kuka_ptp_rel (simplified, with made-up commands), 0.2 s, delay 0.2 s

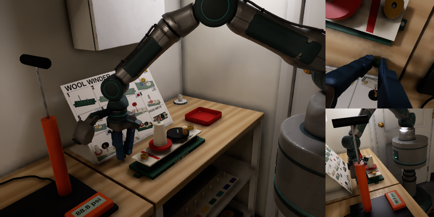R joints -37 55 77 3 46 32, 559 410 27, 0 4 -100, -5 100 4, 16. Torso joints 150. Base. Camera -129 870 517, 66 -65 -37, -71 -70 -6

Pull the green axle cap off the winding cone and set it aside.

PTP_REL {A1 0.00, A2 0.14, A3 0.08, A4 0.01, A5 -0.22, A6 -0.01}
GRIP(7.1)
